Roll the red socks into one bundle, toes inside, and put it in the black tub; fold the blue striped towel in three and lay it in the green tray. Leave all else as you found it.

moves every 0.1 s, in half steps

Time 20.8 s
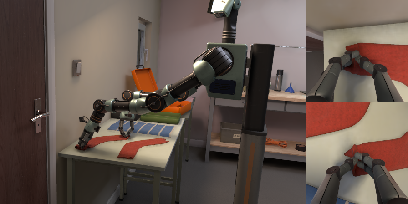C511 R465630652499596472405491471000t500495646i512502648m488506646e544563655 L414631601460592501529512595000t500503645i512498647m488482646e508560568

R506466496515500483500t500520489i500484492m500486494 L508464495525502482500t500473482i500523486m500524491
R516448493505500490500t500529480i500476485m500477487 L518446493520500474500t500473480i500524485m500523490
R531442492488500501500t500530478i500474483m500477486 L535440489508498469500
R546448495473500512500t500527480i500475484m500480488 L547442489496496466500
R550454498465500521500t500524482i500479487 L553450488488494467500t500476482
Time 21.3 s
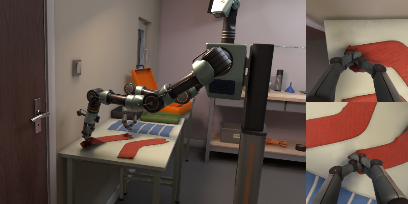C511 R471618650500594466405490471000t500507640i512492641m488497642e547567653 L421618598484598509528496596000t500498642i512502645m488488645e506560564

R556462500466498525500t500520485i500484490 L561458488486494469500
R560468502472496524500t500488506i500513505m500509505 L569466487490494473500
R569480505486494523500m500508505 L581480488497492482500
R573490509499494520500m500506503 L590490491505490490500
R573498511507494516500t500489505m500506503 L594500493510488495500
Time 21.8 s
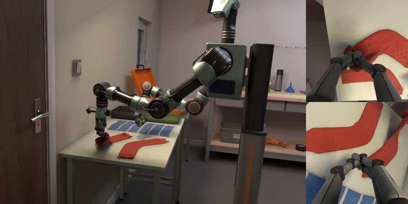C511 R487613652484587453410467470000t500505641i512496643m488499644e567582654 L441613596500600506521495598000t500498642i512503644m488488645e512566564

R571502511511492513500 L592504493510488497500
R569514505509494513500i500509504m500507503 L587514488508490497500
R568524493505496512500t500488505i500510504 L583524480508494497500
R567536477498496506500t500488504 L574536469504496496500
R562544465492496503500m500508503 L565544461502498494500
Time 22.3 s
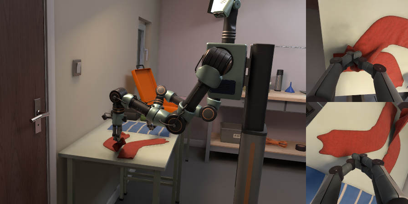C511 R503618651478587456415461465000t500505640i512496644m488498644e587590650 L460618592500599512514488598000t500498642i512503644m488488645e532582559

R553544462488498497500t500488505m500509504 L553544462
R550542466485496489500t500488505i500511504 L550542464
R540534471485494487500 L542532469
R532528478487494487500t500487504m500511504 L534526475
R519514487493498490500i500512505m500511505 L521514486
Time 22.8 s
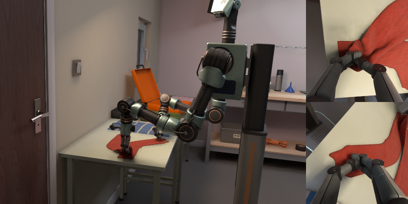C511 R515628642487583445413464466000t500503640i512495642m488497642e596591647 L473628583502599512513488598000t500498642i512503644m488488645e544588551

R510504495t500488504i500512505m500511505
R502498500500500500500t500490504i500512505m500511505
Ri500512505
Rt500490503
hold
Rt500489503
R504498500 L502498502
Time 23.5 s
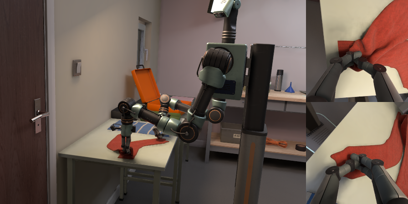C511 R515628642488583445413464466000t500502639i512493642m488496641e597591647 L473628583502599512514488598000t500498642i512503644m488488645e545588551

hold
hold
hold
R465478509498492502500t500487504i500515507m500514507
R427458519498484504500t500478505i500523508m500522508
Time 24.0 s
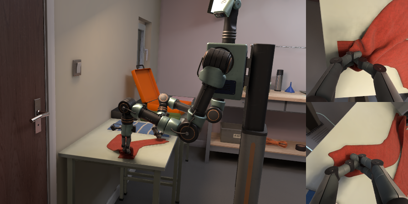C511 R511625643489582444415463463000t500501638i512492641m488495641e594591648 L473628583502599512514488598000t500498642i512503644m488488645e545588551

R402452527502482504500t500469505i500528507m500531508
R402464527506482502500t500467505i500535508m500530507
R402476525514480499500m500521502
R397484523522478496500t500491501i500516502m500508500
R395492516530478496500t500499501i500506500m500503499
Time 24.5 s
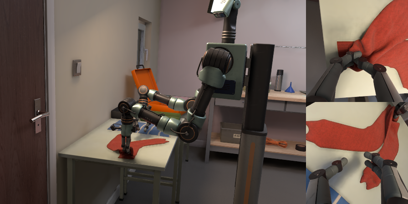C511 R485619650500588452422470445040t500469643i512526648m488527648e564580655 L473628583502599512514488598000t500498642i512503644m488488645e545588551

R395494512536480497500t500502501i500502499m500500499
R410496509536482497500t500503501i500500499m500499499
R426496505532484500500t500503501i500499499
R438498504528486500500m500499500
R458496503520492501500t500502501m500499500
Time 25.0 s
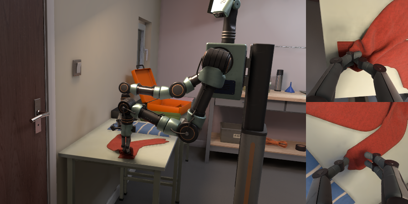C511 R465619652507597477431488428037t500472644i512526647m488526647e540559654 L473628583502599512514488598000t500498642i512503644m488488645e545588551

Ri500499500
hold
Rm500499500
Rt500501500
hold
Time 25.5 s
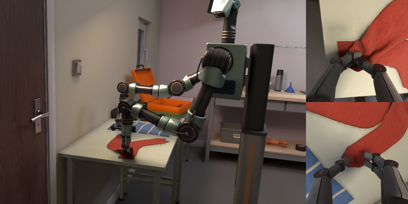C511 R463619653507598481432490427034t500474645i512525647m488525647e538556653 L473628583502599512514488598000t500498642i512503644m488488645e545588551

R502510500502500502500i500499499
R502540500510500503500
R504564500516500505500
R504562500516500505500
R504540502512500505500
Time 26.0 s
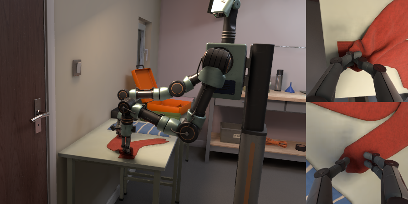C511 R462630653504599490432496427033t500474645i512524646m488525647e538557651 L473628583502599512514488598000t500498642i512503644m488488645e545588551

R502518500
R504506500t500499501m500499500
Rt500503500i500497500m500496499
Rt500507498i500494499m500493498
Rt500515495i500488497m500487496
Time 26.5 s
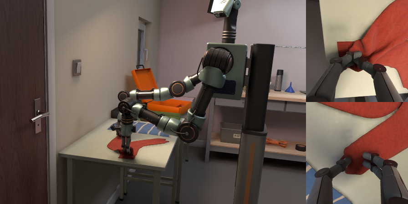C511 R462631653503600492432496427027t500477644i512521646m488521646e538557651 L473628583502599512514488598000t500498642i512503644m488488645e545588551

R502504498t500524490i500481493m500480493
R502502496t500526487i500478491m500478491
R500498494t500520490i500482492m500482493
R500498494t500516493i500486495m500485495
R500498494t500516492i500486494m500485494
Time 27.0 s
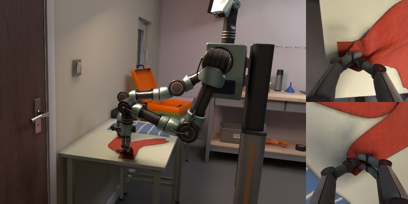C511 R461632652503600492432496427000t500495639i512507643m488507642e538556651 L473628583502599512514488598000t500498642i512503644m488488645e545588551

R500498496t500517491i500485493m500484493
R498498494t500518490i500484492m500483492
hold
R500500494i500483492m500482492
R500500494t500518489
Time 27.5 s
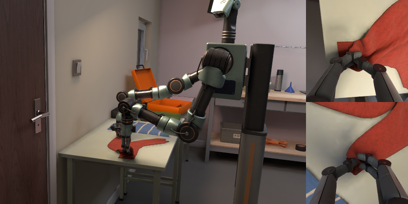C511 R460632651503600492432496427000t500495640i512507643m488507643e536553651 L473628583502599512514488598000t500498642i512503644m488488645e545588551

R500500494
R502500496t500519489i500483491m500482491
hold
hold
Ri500482491m500481491
R506492500498500498500 L500494500
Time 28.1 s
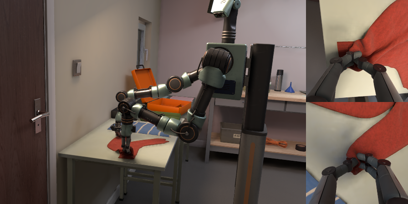C511 R459631650503600492432496427000t500494640i512507644m488507644e534550651 L473628583502599512514488598000t500498642i512503644m488488645e545588551

R510474499492500497500t500520488 L496482504
R516456501488504495500 L491470509
R530452504484512495500m500481490 L489466513
R543456507480522495500t500521488i500482491 L487470513
R553468510477532494500 L485478515502500502500
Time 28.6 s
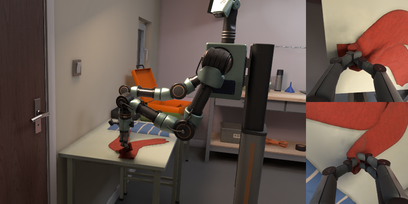C511 R466622651505597478424489436000t500495641i512507644m488507644e541560651 L470622586502599512514488598000t500498642i512503644m488488645e541587553

R557478512477536492500i500481490m500480490 L483482515
R559484512479538491500t500521487 L483486515504498502500
R563484511479540493500i500480490 L481484515
R563482509480542495500m500479489 L481484515504500502500
R563484509484542497500 L483484515
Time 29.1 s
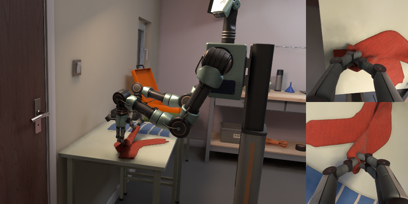C511 R481617653498592460406484469000t500495641i512507645m488507645e556575654 L465618590501599515513485598000t500498642i512503644m488488645e536584556

R567484511492544501500 L483486515502500502500
R567482509498544502500 L481484515502498502500
R567480509502544502500 L481484515504498502500
R559482506504538502500i500480489 L483484513
R536490503504522502500 L491490509502500502500
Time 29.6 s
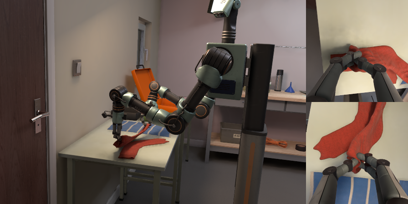C511 R496613656482591464402482505000t500495641i512506645m488506645e576586651 L460615594500598517513483598000t500498642i512503644m488488645e532582558

R512496501
Rt500522487
hold
hold
R521516486494500494500t500522486m500479489 L519514487496500498500
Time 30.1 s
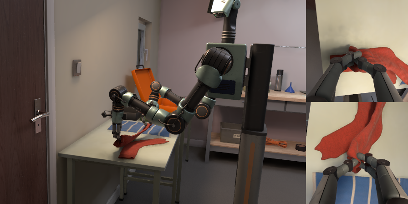C511 R497613656482591464402482505000t500495641i512507645m488507645e578587651 L460615594499598518513483598000t500498642i512503644m488488645e531582558

R538532473489498491500i500479489 L534530475494500496500
R550542466487496489500 L544538471492500497500
R548538466487496491500m500478488 L542536471492500497500
R544536471488498495500 L540534473
R538532475490500499500 L534528475
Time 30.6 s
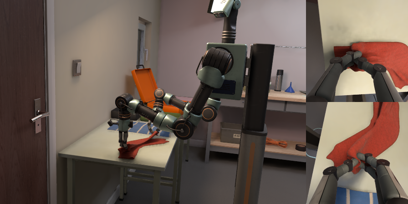C511 R508623648489588454401490505000t500495641i512507645m488507645e586589648 L469623587502599512512488599000t500498642i512503644m488488645e540586555

R532526478492500501500 L532524478
R529522480492500501500 L527518480
R517512489 L517510487
L506502496
R502498500
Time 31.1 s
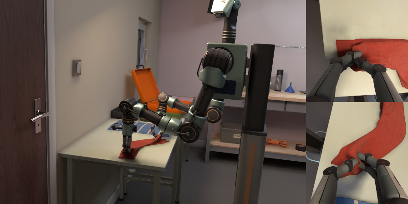C511 R513628644489586450401490505000t500495641i512507645m488507645e593591647 L474628584502599512512488599000t500498642i512503644m488488645e546588551

hold
L502498500
hold
Rt500520488i500482490m500481490 L502496500t500479485i500517490m500518492
R500494500t500505496i500495496m500494496 L502494500t500496495i500501497m500507497
R500488500t500486503i500512501m500512501 L502488500t500519502i500483501m500492501
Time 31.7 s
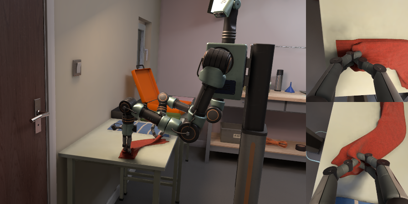C511 R513627644489586450401490505000t500495641i512507645m488507645e593591646 L474627584502599512512488599000t500499642i512502644m488488645e546588551

R502482500t500478504i500519502m500519502 L502482500t500523503i500477502m500486502
R504464504498500504500t500476504i500521502m500521502 L500464500502502506500t500530504m500484503
R507432514497502512500t500487502i500512501m500512501 L500430500509502519500t500519502i500481502m500490501
R517424535497502514500t500496500i500504500 L502418498512514527500t500508501m500496501
R531450566504502506500 L506436494506538528500
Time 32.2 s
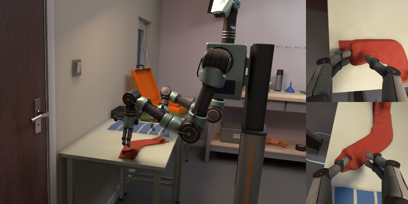C511 R514615647483584449401484506038t500472645i512527646m488527647e595591652 L474615584492598517518485597036t500528645i512476646m488474647e548589551

R541480589510500495500t500501500m500499500 L505462490498558526500t500499500
R541496599513498491500 L503476488492566523500m500501500
R543502601515498489500 L505480488491568521500
R545502601515500489500 L507482485491568521500
R545502601515500491500 L507480483491568521500
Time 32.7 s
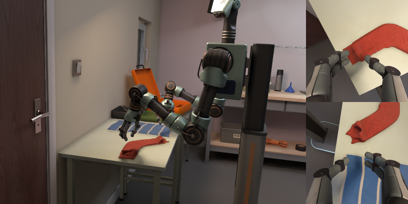C511 R525614673489590459401490504036t500473645i512526646m488526647e604586680 L474608581482596520569498572036t500527645i512474646m488474647e551590547

R545502599514498493500 L507480483491568519500
R545502597514498493500 L505480486491568519500
R543502601514500495500 L503482486491570519500
R543502599514500497500 L503482486493568519500
R545502599514500497500 L505480486493568519500
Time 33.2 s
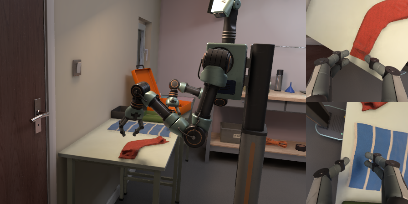C511 R536615699494595470400495503036t500473645i512526646m488526647e616572703 L475603578479595525597516520036t500527645i512474646m488474647e550590538

R545502601514500495500 L505480486493570519500
R543502599512500495500 L503480486493568517500
R543502597512500497500 L503482486493568517500
R543502599514498497500 L503480488493570519500
R545502599514498497500 L505480488495570518500
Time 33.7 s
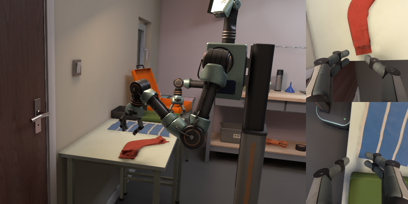C511 R547616726498598481400498502036t500473645i512526646m488526647e625553717 L476598575482593531586530459036t500527645i512474646m488474647e546588526

R545500597514500497500 L503480486497568518500
R538500581512500497500 L503482486499568518500
R521498541 L501482486499568518500
L501484488499556516500
L501492492499530508500
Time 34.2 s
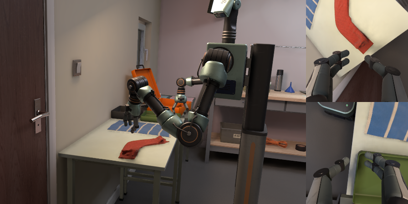C511 R554616742500599487400500501036t500473645i512526646m488526647e627543721 L477594572487591538543540419036t500527645i512474646m488474647e540583512

L502498496500508502500
hold
hold
hold
hold
hold
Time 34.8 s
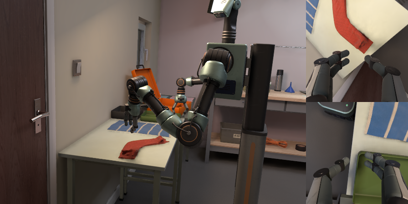C511 R554616742500599488400500501036t500473645i512526646m488526647e627544721 L477594572488591539540540417036t500527645i512474646m488474647e540582511

R500498496
hold
L502498496
hold
hold
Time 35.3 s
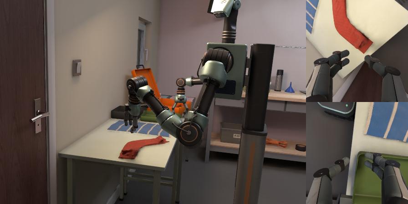C511 R554616742500599488400500501036t500473645i512526646m488526647e627544721 L477594571488591539540540417036t500527645i512474646m488474647e540582511

B496504506
B490513518
B481524533
L503500488 B473534545
B465542557
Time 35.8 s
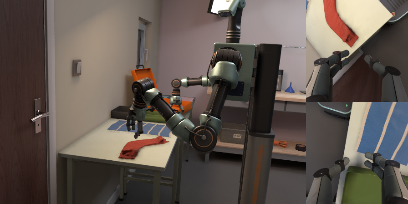C511 R543617723501599487400500491036t500473645i512526646m488526647e620543713 L484594547484592537548540422036t500527645i512474646m488474647e550582495

B461546564
B457550571
B456550571
R504498502 B457549569
B460546566
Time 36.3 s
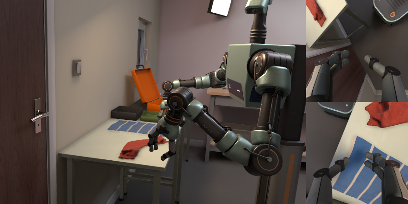C511 R526616674504599488406500467036t500473645i512526646m488526647e603544684 L513594488475591532566540436036t500527645i512474646m488474647e588582456

B465541558
B473533547
B480525535
B488514521
hold
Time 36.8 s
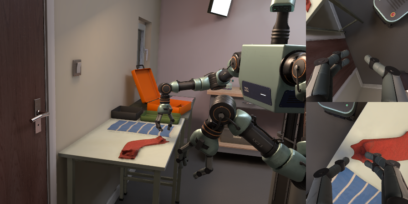C511 R522616647505599490411500455036t500473645i512526646m488526647e597544663 L534594460471591529574541446036t500527645i512474646m488474647e617582437

hold
hold
hold
hold
hold
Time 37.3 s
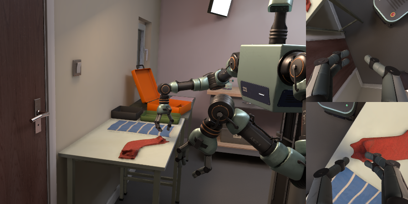C511 R522616648506599489411500455036t500473645i512526646m488526647e596544664 L533594461471591529574540445036t500527645i512474646m488474647e617582437

hold
hold
hold
R493536488508500503500
R486570477515498507500
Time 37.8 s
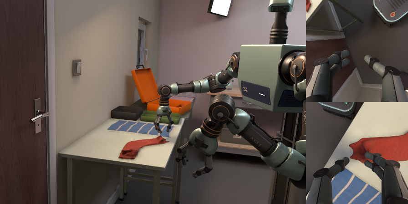C511 R521619648505599491411500455036t500473645i512526646m488526647e597547662 L533594461471591529574540445036t500527645i512474646m488474647e617582437

R484578473515498509500
R489560481513500507500
R493534488508500505500
R500510494504500502500
Ri500503502m500503501
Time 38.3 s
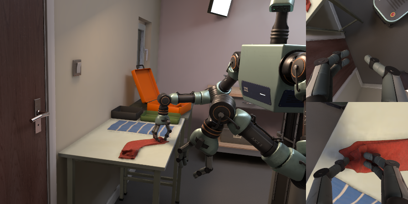C511 R518631643499600500411499454033t500473645i512524645m488523646e597563651 L533594461471591529573540445036t500527645i512474646m488474647e617582437

R504508500m500504501
Rt500504500i500499502m500499501
R502508498i500498501m500498501
R500508498t500505500i500498501m500497501
R500508498t500505500i500498501m500497501
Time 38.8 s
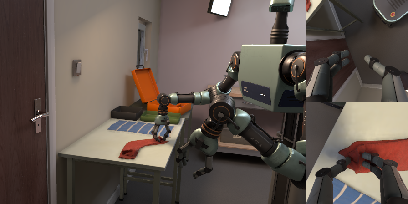C511 R517631643499600500411499454025t500477645i512519645m488519645e596564651 L533594461471591529573540445036t500527645i512474646m488474647e617582437

R500508498i500498501m500497501
R500508498t500505500i500498502m500498501
R500508498t500505500m500498501
R500508498i500499502m500498501
R500508498t500505500i500498501m500498501
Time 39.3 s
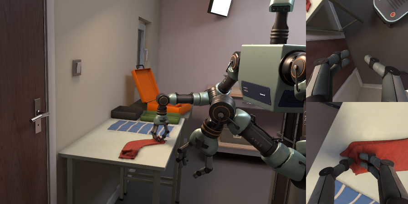C511 R516631642499600500411499454012t500484645i512513645m488513645e595565649 L533594461471591529573540445036t500527645i512474646m488474647e617582437

R500508498t500505500i500499502m500498501
R500508498t500505500i500499502m500498501
R500508498t500505500i500499502m500498502
R500508498t500505500i500499502m500498502
R500508498t500506500i500499502m500498501
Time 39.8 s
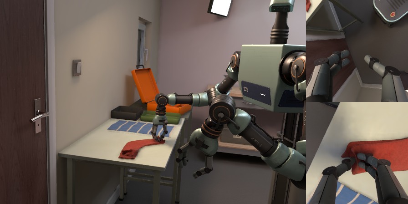C511 R515631642500600500411500454003t500488646i512508645m488508646e594566648 L533594461471591529573540445036t500527645i512474646m488474647e617582437

R498508496t500501499i500498501m500497500
Ri500498502m500496501
Ri500497501
Ri500498501m500496500
R504504502t500503499i500497501m500501500
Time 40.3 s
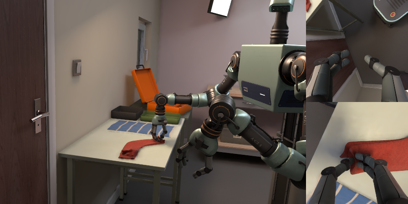C511 R514630641500600500411500454002t500485647i512503646m488504646e593567647 L533594461471591529574540445036t500527645i512474646m488474647e617582437

R502482500i500497501m500501500
R494456496500502498500t500508497i500498499m500496499
R479442489502502498500t500521490i500488493m500485493
R465446483502504494500t500531482i500480487m500476487
R450466476503506492500t500533479i500477485m500474485
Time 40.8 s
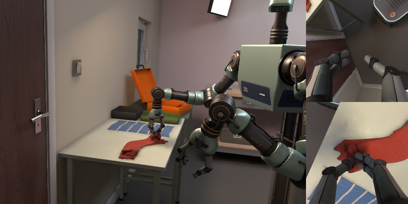C511 R510621639502600501410502456000t500488646i512503646m488504646e588566646 L533594461471591529573540445036t500527645i512474646m488474647e617582437

R444490474507506485500i500477486
R450514476508504475500m500476486
R460526479508502465500
R473528484507500463500
R483524489508500467500
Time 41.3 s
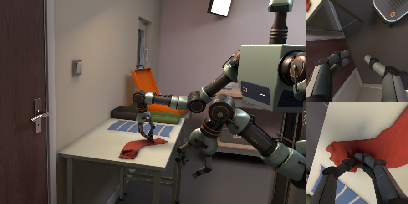C511 R498624634525597506412525459000t500489645i512502646m488503646e563569623 L533594461471591529574540445036t500527645i512474646m488474647e617582437

R487520493508500471500
R494512496505500482500
R498504498
hold
hold
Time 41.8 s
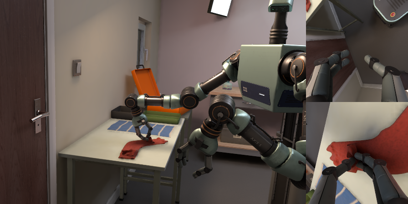C511 R496627633538592509417539461000t500489645i512502646m488503646e552563615 L533594461471591529574540445036t500527645i512474646m488474647e617582437

hold
hold
R487498491t500530481i500479487m500478487
R471498484t500516490i500493494m500492494
R463498481t500496498i500513500m500512500
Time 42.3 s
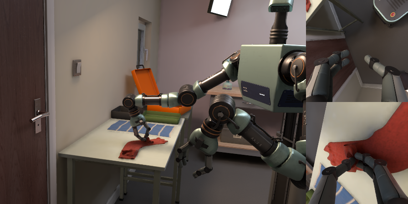C511 R492627631538592509417539461000t500489645i512503645m488504645e548559612 L533594461471591529574540445036t500527645i512474646m488474647e617582437

R467498484t500486500i500522501m500521501
R477490488500500504500t500483502i500523502m500522502
R492478495499500508500t500487502i500515501
R504472500497500512500t500495500i500506500m500506500
R506470502497498512500i500501500m500501500
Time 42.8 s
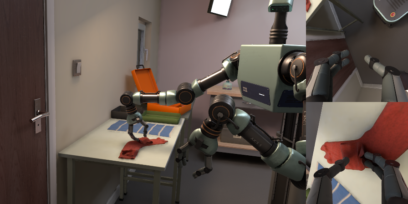C511 R488623629533594508415533460036t500473645i512526646m488526647e546556611 L533594461471591529573540445036t500527645i512474646m488474647e617582437

R504470502497498512500t500501500i500499500m500499500
R506474502495500514500
R521480509493502521500
R537486515494500525500
R546490523492498529500
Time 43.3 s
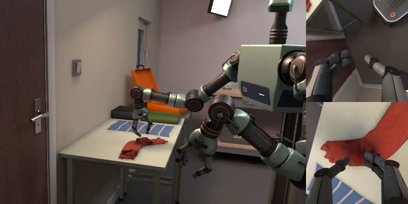C511 R492619631516599504411516458034t500474645i512525646m488525647e560567621 L533594461471591529574540445036t500527645i512474646m488474647e617582437

R552490526490498535500
R556490526489500537500
R539492513492500525500
hold
R500498496
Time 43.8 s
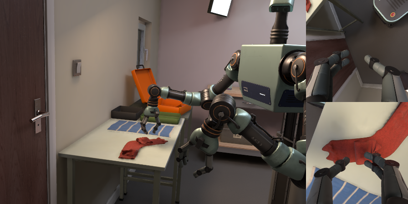C511 R501617635495600498410495457034t500474645i512525646m488525647e582568641 L533594461471591529573540445036t500527645i512474646m488474647e617582437

hold
R506500502
R531514512502498498500
R558530522502496496500
R572542527502496494500
